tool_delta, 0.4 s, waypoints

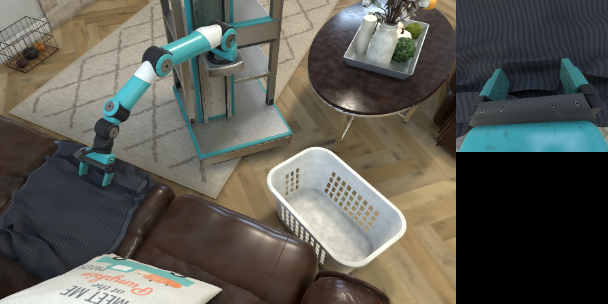R -518 1065 810, -33 77 -55, -91 -9 41, 94. Camera 1627, -2 76 65, 100 2 0

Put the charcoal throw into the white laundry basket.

R493499509
